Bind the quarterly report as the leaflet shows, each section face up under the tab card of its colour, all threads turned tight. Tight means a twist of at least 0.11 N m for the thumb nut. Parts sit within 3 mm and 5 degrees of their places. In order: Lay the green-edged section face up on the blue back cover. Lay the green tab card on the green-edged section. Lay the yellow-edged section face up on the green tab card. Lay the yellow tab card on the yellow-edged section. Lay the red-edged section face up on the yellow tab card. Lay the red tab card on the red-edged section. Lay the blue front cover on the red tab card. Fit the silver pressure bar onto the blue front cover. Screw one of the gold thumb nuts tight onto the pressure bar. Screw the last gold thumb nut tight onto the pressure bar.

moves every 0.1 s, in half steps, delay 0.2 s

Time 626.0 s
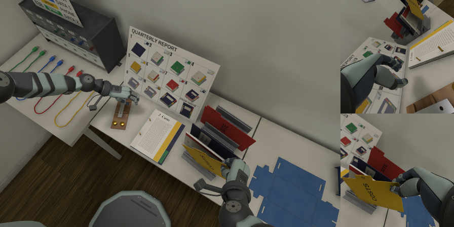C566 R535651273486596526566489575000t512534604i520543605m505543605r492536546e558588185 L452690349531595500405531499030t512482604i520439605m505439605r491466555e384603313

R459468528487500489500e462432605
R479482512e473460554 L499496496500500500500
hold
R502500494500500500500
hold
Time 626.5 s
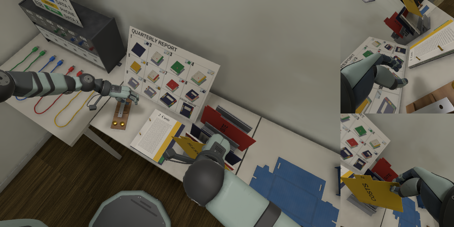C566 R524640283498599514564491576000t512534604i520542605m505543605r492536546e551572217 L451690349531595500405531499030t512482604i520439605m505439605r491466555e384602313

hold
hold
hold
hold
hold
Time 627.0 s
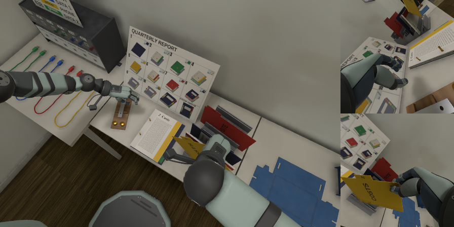C566 R524641283498599514564491576000t512534604i520542605m505543605r492536546e551572218 L452690349531595500405531499030t512482604i520439605m505439605r491466555e384602313

R499500496
L499498497
hold
hold
R492500497497508508500e495490509
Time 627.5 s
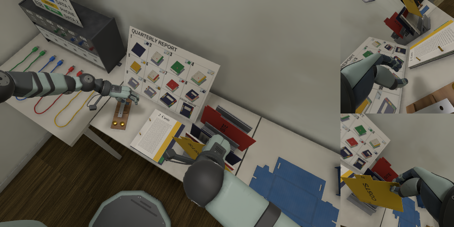C566 R524641283498599514564491576000t512534604i520542605m505543605r492536546e551572218 L452690349531595500405531499030t512482604i520439605m505439605r491466555e384602313

R487502500494518517500e488476517
R480504504493526527500e482468521
R475506506491532533500e480464523
R473506506490536537500e480468521
R473508504491538539500e485476514
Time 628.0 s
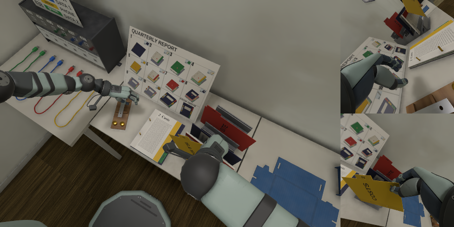C566 R521642283487599511574502568000t512534604i520542605m505543605r492536546e549568220 L452690349531595500405531499030t512482604i520439605m505439605r491466555e384602313

R473508504491536539500e490490509
R473508504489536539500e499510508
R473510504489536539500
R474510502490536537500
R474510502492536537500
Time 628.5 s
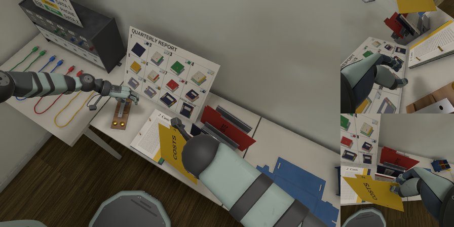C566 R512644285456589511585537537000t512534604i520542605m505543605r492536546e545563224 L452690349531595500405531499030t512482604i520439605m505439605r491466555e384602313

R472512503493536538500
R470516500494536536500
R470518500497538535500
R470522500502538532500
R471526499504540531500
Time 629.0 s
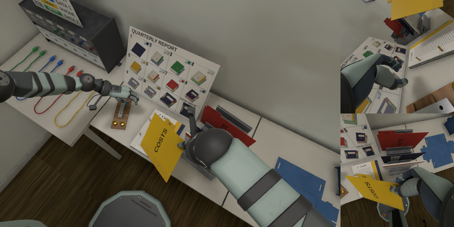C566 R504647287434571524573568503000t512534604i520542605m505543605r492536546e548570224 L452690349531595500405531499030t512482604i520439605m505439605r491466555e384602313

R469528498507542530500
R468530500510542527500
R466534499513542523500
R465538499514544522500e503562491
R464542500517546518500
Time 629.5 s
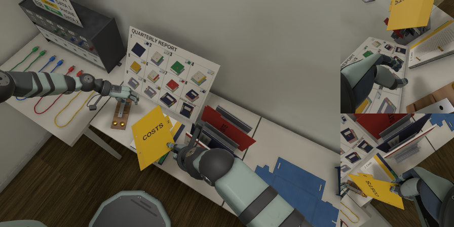C566 R495654288431549554547586482000t512534604i520542605m505543605r492536546e552581219 L452690349531595500405531499030t512482604i520439605m505439605r491466555e384602313

R464544500520546517500t503518492m499492496
R464544500520546517500
R464544500520546517500
R464546500520544515500
R468548500521540512500
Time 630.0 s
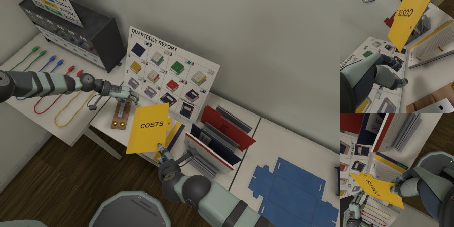C566 R486665290455527585522596482000t513534604i520542605m505543605r492536546e551600218 L452690349531595500405531499030t512482604i520439605m505439605r491466555e384602313

R477550499519532506500
R484548499518526502500
R487552500520522498500
R492558499520518492500
R496550501518514491500
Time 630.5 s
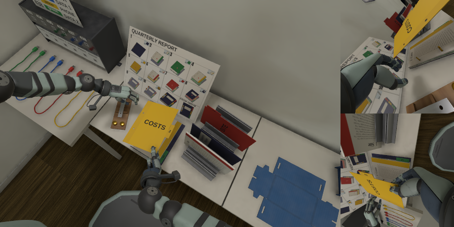C566 R479678291486508599507600493000t513534604i520542605m505543605r492536546e541623219 L452690349531595500405531499030t512482604i520439605m505439605r491466555e384602313

R498534499515508492500
R499518497510504495500
hold
hold
hold
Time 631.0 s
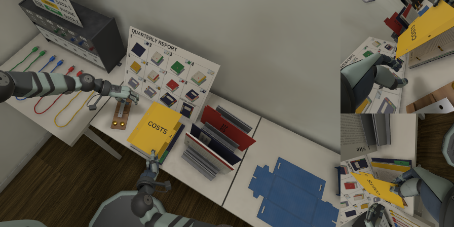C566 R478690291497495600513599505000t513533604i520542605m505543605r492536546e527635224 L452690349531595500405531499030t512482604i520439605m505439605r491466555e384602313

hold
R501498498
hold
R503500499
hold
hold
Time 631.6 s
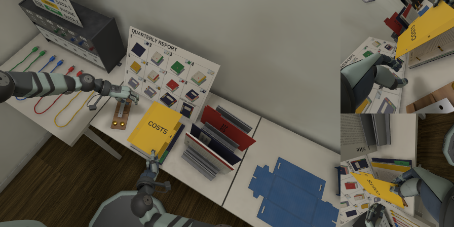C566 R478690291497495600513599506000t513533604i520542605m505543605r492536546e527635224 L452690349531595500405531499030t512482604i520439605m505439605r491466555e384602313

R501506498497500501500
R501514498497500503500
R501524498495500503500
R501530498494500504500
R501528496494498504500
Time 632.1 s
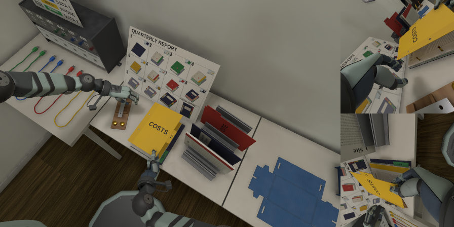C566 R479693291497496600512599504000t513533604i520542605m505543605r492536546e527635224 L452690349531595500405531499030t512482604i520439605m505439605r491466555e384602313

R501524496495498503500
R501514498
R501506498
hold
hold
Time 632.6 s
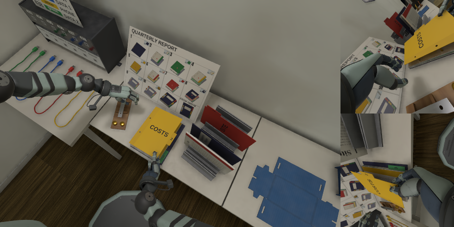C566 R479699291497501600510600500000t513533604i520542605m505543605r492536546e527636222 L452690349531595500405531499030t512482604i520439605m505439605r491466555e384602313

hold
hold
hold
R499500497502500501500
R497504495t502519492m499493497
R497506495498500499500
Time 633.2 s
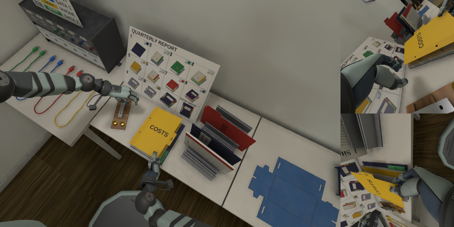C566 R479699291497501600510600500000t513533604i520542605m505543605r492536546e527636222 L452690349531595500405531499030t512482604i520439605m505439605r491466555e384602313

R499506496494500498500
R499506497494500500500
R501504498494500500500
hold
hold
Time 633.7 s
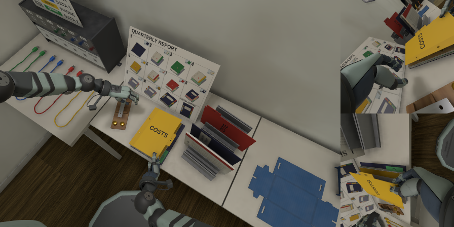C566 R479701291497503600510599497000t512534604i520542605m504543605r492536546e527637222 L452690349531595500405531499030t512482604i520439605m505439605r491466555e384602313

hold
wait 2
R499500497491498495500
R498500499482498490500
R498500499477500486500
R498500499475500485500
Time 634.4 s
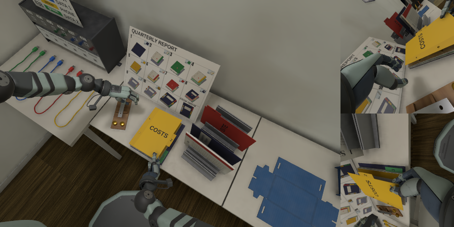C566 R479702291496508600512599493000t512534604i520542605m504543605r492536546e528636222 L452690349531595500405531499030t512482604i520439605m505439605r491466555e384602313

R498500499479500488500
R498500499484500490500
hold
hold
hold
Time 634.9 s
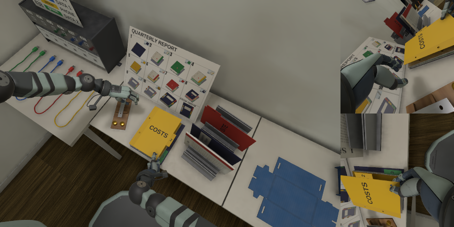C566 R478702291498527596523594474000t513534604i521543606m504543605r492536546e528637221 L452690349531595500405531499030t512482604i520439605m505439605r491466555e384602313

R499500497498500499500t501518492i497489495
R499500496
hold
hold
R502498494
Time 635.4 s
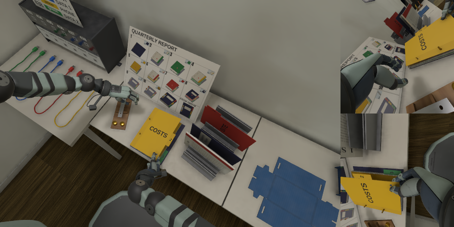C566 R478703291498529596524593472000t513534604i522543605m504543606r492536546e527638220 L452690349531595500405531499030t512482604i520439605m505439605r491466555e384602313

hold
R501500496
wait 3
Rt500510497i497495498m500496498
R501496498t499500500i500499500m500499500
Rt500499500i500501500m500501500
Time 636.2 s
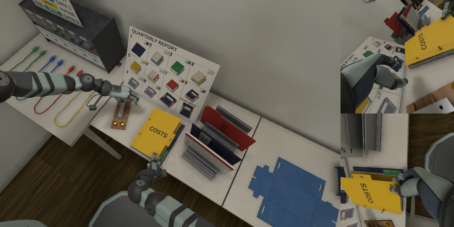C566 R478703291498529596524593472000t513534604i522542605m504543606r492536546e527637220 L452690349531595500405531499030t512482604i520439605m505439605r491466555e384602313

hold
Rt500500499i500501499m500501499
R499498496i500501500m500502500
R501498485t500496500i501505500m500505500
R502498475t500491500i500511500m500509500r500499504
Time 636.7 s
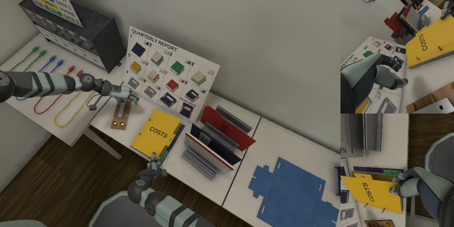C566 R478702291498529596524593472000t513531605i522544605m504544606r492536546e528637220 L452690349531595500405531499030t512482604i520439605m505439605r491466555e384602313

R503494465500498500500t500492500i498510500m500509500r500497505
R511492455501492498500t500496500i498506500m501506500r500498506
R529486453504478495500i498501500r500499505
R547480455505464491500r500500504
R561476457506454489500e567428470
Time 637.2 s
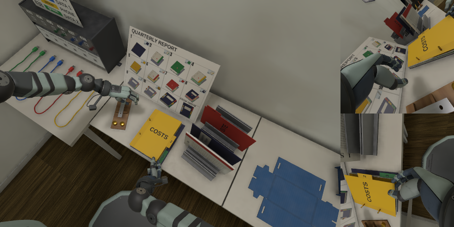C566 R479701284496529596526593473018t512524604i521555605m504554606r492533551e532634219 L452690349531595500405531499030t512482604i520439605m505439605r491466555e384602313

R567474457506448489500e568426449
R567474457506446487500
R567472459506446487500
R569472464507448485500
R573472466510452482500
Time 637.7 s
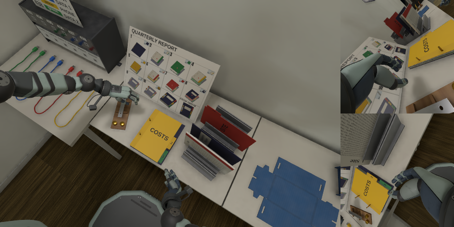C566 R495695272458526587542590493018t512524604i520554605m505555606r492533555e549614210 L452690349531595500405531499030t512482604i520439605m505439605r491466555e384602313

R576472469513458479500
R579472472515462475500
R585472474520466471500
R590470478525472469500
R593470481529478463500
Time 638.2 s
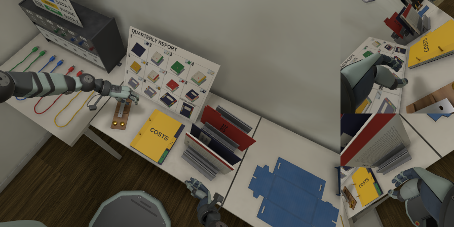C566 R515687263430529565555581523018t512524604i520554605m505555606r492533555e557597193 L452690349531595500405531499030t512482604i520439605m505439605r491466555e384602313

R596470486531482460500e495496452
R589470492531486460500
R578470499529488457500
R563470509528492455500
R549468517526496454500
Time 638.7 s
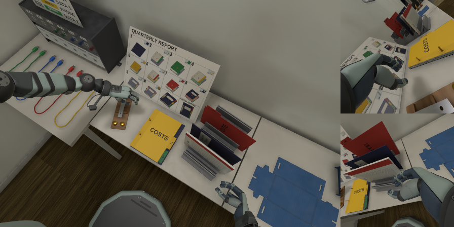C566 R541680259428537559569547554018t512524604i520554605m505555606r492533555e557593179 L452689349531595500405531499030t512482604i520439605m505439605r491466555e384602313

R534468524522502453500
R521468532520506454500
R509474530515506461500
R502482524510504470500
R500490513505502485500
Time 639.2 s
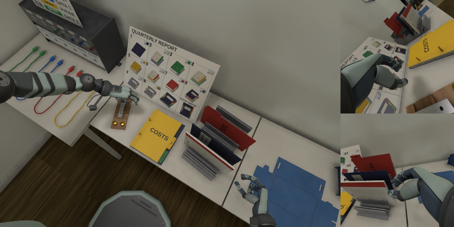C566 R554672265447551568579500562018t512524604i520554605m505555606r492533555e557594179 L452690349531595500405531499030t512482604i520439605m505439605r491466555e384603313

hold
hold
hold
hold
hold
hold
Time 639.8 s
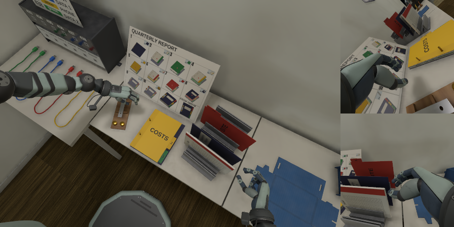C566 R555670268455554571579486560018t512524604i520554605m505555606r492533555e557595181 L452690349531595500405531499030t512482604i520439605m505439605r491466555e384602313

R496498501
hold
R496498499
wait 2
R492506506503500499500
R485514514
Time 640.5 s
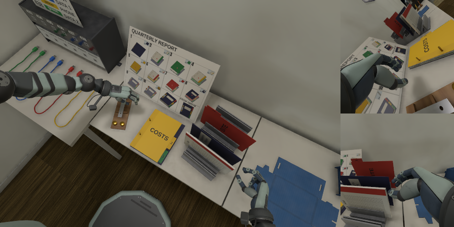C566 R555670268455554571579486560018t512524604i520554605m505555606r492533555e557595182 L452690349531595500405531499030t512482604i520439605m505439605r491466555e384602313

R481516519
R478516520
R477518518
R478516516
R483510513
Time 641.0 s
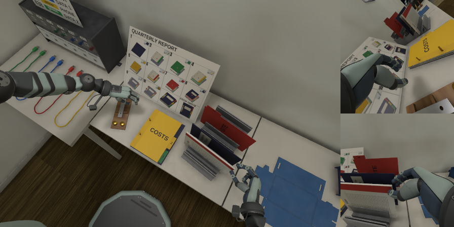C566 R551674273455554572579485560018t512524604i520554605m505555606r492533555e557598188 L452690349531595500405531499030t512482604i520439605m505439605r491466555e384603313

R487508506
R493504502
hold
hold
hold
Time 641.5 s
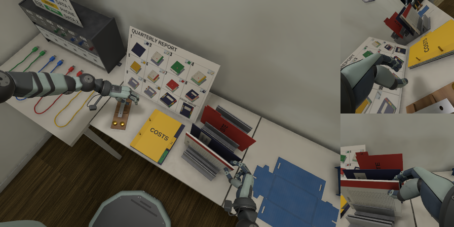C566 R547677275456554572579485560018t512524604i520554605m505555606r492533555e556601192 L452690349531595500405531499030t512482604i520439605m505439605r491466555e384602313

hold
Rt500503500i500497500m500496500
Rt500505500i500495500m500494500
Rt500505500i500495500
Rt500505500i500495500m500494500
Rt500504500i499495500m500494500
Rt500504500i499495500m500494500
Rt500500499i500494500m500499499
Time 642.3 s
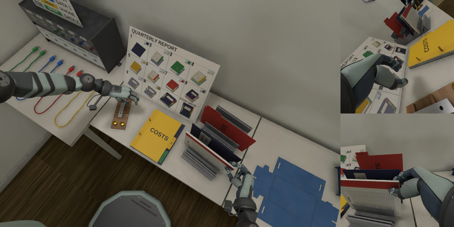C566 R547677275456554572579485560006t513530605i520548605m505548606r492533555e556601192 L452690349531595500405531499030t512482604i520439605m505439605r491466555e384602313

Rt500505498i500498499m500497498
Rt501513495i499496497m499494496r500501498
Rt502520493i497492496m499492496r500500497
Rt502520492i498493495
Ri498492496m500492496r500500498
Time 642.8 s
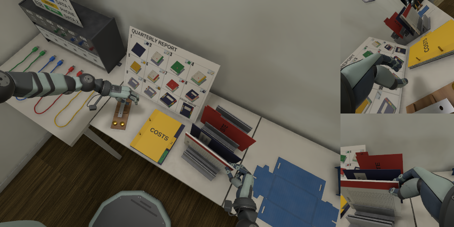C566 R547677275455554571579485560002t512530604i520545606m505545605r492534554e556601192 L452690349531595500405531499030t512482604i520439605m505439605r491466555e384602313

R498492499497500497500t502518493r500500498
R500482500494498494500t502517493m499491495r500500498
R500466500487498489500r500500498
R500452500479496482500
R498444499475496479500r500500498
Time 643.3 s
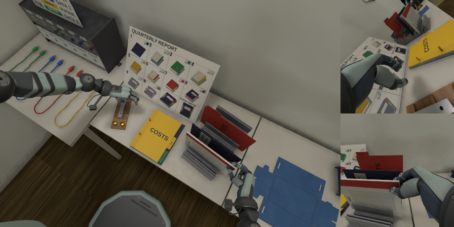C566 R548675275457558569578485561001t512532604i520546605m505545605r492534551e557599191 L452690349531595500405531499030t512482604i520439605m505439605r491466555e384602313

R496444501474496478500
R496448501474496478500e496456467
R497452501474496478500r500501499
R497456503473496480500
R495460503473496480500
